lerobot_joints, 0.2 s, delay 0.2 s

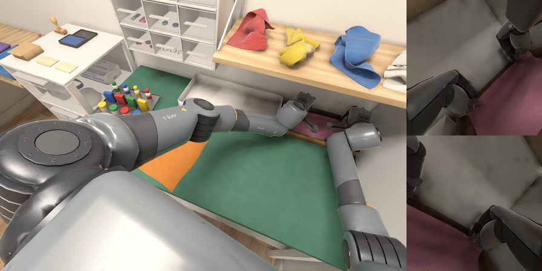R joints 36 12 -15 51 -22 -24 49, 802 -227 46, 47 -3 -88, 88 -7 48, 0, tips 16 50 120, 24 53 124, 6 56 125, -13 49 121. L joints 61 9 -81 40 -10 -32 101, 772 -60 44, 46 -7 -89, -88 13 -46, 0, tips 16 -46 121, 24 -56 125, 6 -55 123, -13 -51 121. Torso joints 588. Base. Camera 111 37 611, 48 29 -83, 52 -85 0
{"right_j1.pos": 35.7, "right_j2.pos": 12.1, "right_j3.pos": -15.3, "right_j4.pos": 50.9, "right_j5.pos": -21.5, "right_j6.pos": -24.1, "right_j7.pos": 48.5, "right_grip.pos": 0, "right_thumb_x.pos": 15.7, "right_thumb_y.pos": 49.6, "right_thumb_z.pos": 119.9, "right_index_x.pos": 24.1, "right_index_y.pos": 53.5, "right_index_z.pos": 124.0, "right_middle_x.pos": 5.6, "right_middle_y.pos": 56.2, "right_middle_z.pos": 125.4, "right_ring_x.pos": -12.8, "right_ring_y.pos": 49.2, "right_ring_z.pos": 121.4, "left_j1.pos": 61.1, "left_j2.pos": 9.0, "left_j3.pos": -81.5, "left_j4.pos": 39.7, "left_j5.pos": -9.6, "left_j6.pos": -32.5, "left_j7.pos": 100.7, "left_grip.pos": 0, "left_thumb_x.pos": 15.8, "left_thumb_y.pos": -45.8, "left_thumb_z.pos": 121.0, "left_index_x.pos": 24.3, "left_index_y.pos": -55.9, "left_index_z.pos": 124.6, "left_middle_x.pos": 5.6, "left_middle_y.pos": -55.4, "left_middle_z.pos": 123.2, "left_ring_x.pos": -12.9, "left_ring_y.pos": -51.1, "left_ring_z.pos": 121.3, "t1.pos": 588.0, "forward.pos": 0.0, "left.pos": 0.0, "turn_left.pos": 0.0}

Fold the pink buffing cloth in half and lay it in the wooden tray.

{"right_j1.pos": 36.2, "right_j2.pos": 12.3, "right_j3.pos": -15.7, "right_j4.pos": 49.9, "right_j5.pos": -22.1, "right_j6.pos": -23.4, "right_j7.pos": 49.5, "right_grip.pos": 0, "right_thumb_x.pos": 21.6, "right_thumb_y.pos": 72.9, "right_thumb_z.pos": 105.7, "right_index_x.pos": 22.1, "right_index_y.pos": 34.9, "right_index_z.pos": 114.9, "right_middle_x.pos": 5.6, "right_middle_y.pos": 43.3, "right_middle_z.pos": 119.2, "right_ring_x.pos": -12.8, "right_ring_y.pos": 49.2, "right_ring_z.pos": 121.4, "left_j1.pos": 61.1, "left_j2.pos": 8.5, "left_j3.pos": -81.6, "left_j4.pos": 38.5, "left_j5.pos": -10.1, "left_j6.pos": -31.8, "left_j7.pos": 101.3, "left_grip.pos": 0, "left_thumb_x.pos": 21.8, "left_thumb_y.pos": -73.8, "left_thumb_z.pos": 105.0, "left_index_x.pos": 22.4, "left_index_y.pos": -35.5, "left_index_z.pos": 115.3, "left_middle_x.pos": 5.6, "left_middle_y.pos": -46.8, "left_middle_z.pos": 119.2, "left_ring_x.pos": -13.0, "left_ring_y.pos": -51.0, "left_ring_z.pos": 121.3, "t1.pos": 587.8, "forward.pos": 0.0, "left.pos": 0.0, "turn_left.pos": 0.0}
